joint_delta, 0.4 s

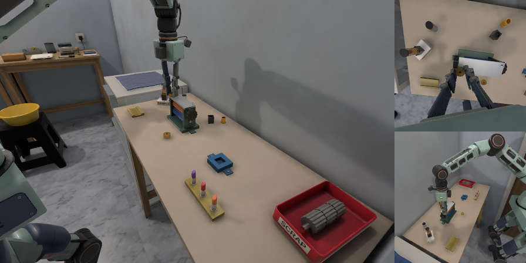R joints 25 53 55 80 -45 69 -147, 606 69 125, 1 0 -100, 2 -100 0, 24. Torso joints 370. Base. Camera 94 -440 388, 68 50 -54, 60 -80 1

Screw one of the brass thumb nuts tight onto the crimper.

R450456401499584464968485 B500500500
